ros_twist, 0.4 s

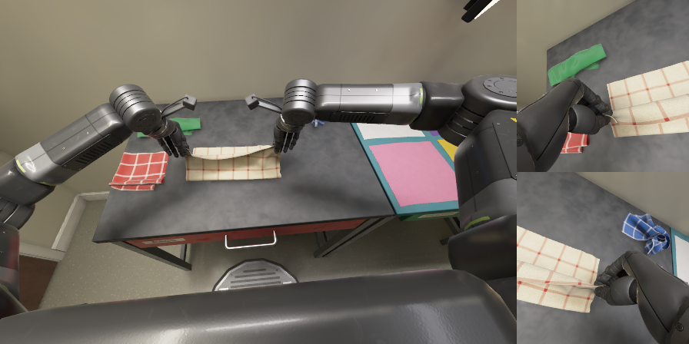R 461 -99 940, -22 16 -96, 94 -23 -25, 0, tips 15 42 125, 22 53 126, 4 47 125, -12 47 122, -28 49 109. L 470 187 941, -22 -17 -96, -94 -23 25, 0, tips 14 -43 124, 23 -50 126, 4 -47 126, -13 -47 122, -27 -49 109. Base. Head -5 56. Camera 72 -6 1410, 54 -5 -84, -9 -100 0

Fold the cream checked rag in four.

right_twist: {linear: {x: 0.000, y: 0.000, z: -0.002}, angular: {x: 0.00, y: 0.00, z: 0.00}}
right_gripper: {position: 0.000}
right_thumb: {thumb_x: 0.000, thumb_y: 0.000, thumb_z: 0.000}
right_index: {index_x: 0.000, index_y: 0.000, index_z: 0.000}
right_middle: {middle_x: 0.000, middle_y: 0.000, middle_z: 0.000}
right_ring: {ring_x: 0.000, ring_y: 0.000, ring_z: 0.000}
right_little: {little_x: 0.000, little_y: 0.000, little_z: 0.000}
left_twist: {linear: {x: 0.002, y: 0.000, z: 0.001}, angular: {x: 0.00, y: 0.00, z: 0.00}}
left_gripper: {position: 0.000}
left_thumb: {thumb_x: 0.000, thumb_y: 0.000, thumb_z: 0.000}
left_index: {index_x: 0.000, index_y: 0.000, index_z: 0.000}
left_middle: {middle_x: 0.000, middle_y: 0.000, middle_z: 0.000}
left_ring: {ring_x: 0.000, ring_y: 0.000, ring_z: 0.000}
left_little: {little_x: 0.000, little_y: 0.000, little_z: 0.000}
cmd_vel: {linear: {x: 0.000, y: 0.000}, angular: {z: 0.000}}
head: {pan: 0.00, tilt: 0.00}
